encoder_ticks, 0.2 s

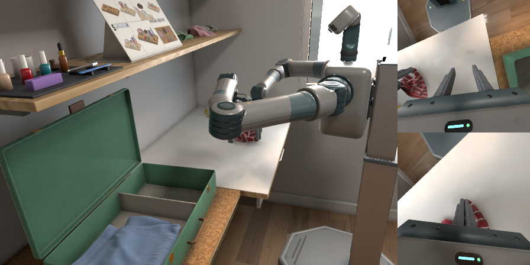R joints 85 33 -102 121 -101 80 -55, 485 -119 39, 0 0 -100, 58 81 0, 2. L joints 91 62 -82 131 100 -87 70, 451 256 197, 0 -17 -99, -1 99 -17, 52. Torso joints 689. Base. Camera -111 1386 738, 51 -77 -38, -85 -53 -7
3019,2427,887,3424,896,2956,1418,2,3088,2750,1110,3540,3181,1058,2850,52,689,0,0,2048

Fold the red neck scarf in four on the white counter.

3019,2451,882,3445,890,2952,1381,0,3089,2752,1112,3543,3180,1058,2850,52,689,0,0,2048
